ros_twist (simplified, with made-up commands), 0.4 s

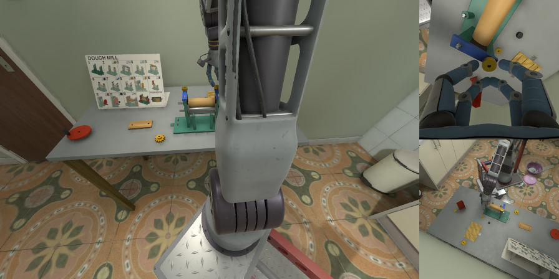R 635 -378 193, -4 -17 -98, 97 -22 0, 33, tips 19 -25 146, 18 25 146, -18 6 145, -18 -3 146. Base. Head -51 47. Camera 291 128 480, 43 -53 -73, -78 -62 0

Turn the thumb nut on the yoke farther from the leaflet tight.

twist: {linear: {x: 0.031, y: 0.006, z: 0.000}, angular: {x: 0.00, y: 0.00, z: 1.94}}
gripper: {position: 0.033}
thumb: {thumb_x: 0.000, thumb_y: 0.000, thumb_z: 0.000}
index: {index_x: 0.000, index_y: 0.000, index_z: 0.000}
middle: {middle_x: 0.000, middle_y: 0.000, middle_z: 0.000}
ring: {ring_x: 0.000, ring_y: 0.000, ring_z: 0.000}
cmd_vel: {linear: {x: 0.000, y: 0.000}, angular: {z: 0.000}}
head: {pan: 0.00, tilt: 0.00}
